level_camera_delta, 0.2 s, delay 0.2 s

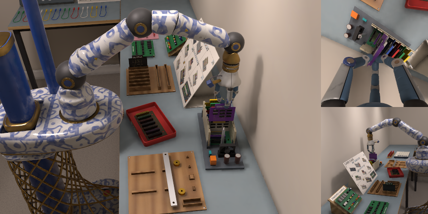R 228 809 1018, -3 100 -8, -1 8 100, 5, tips 0 -13 146, 6 7 145, -7 7 144. Base. Camera 1003, -2 63 78, 100 3 0

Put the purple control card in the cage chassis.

R499505500499500499495t500510494i493493495m506493496
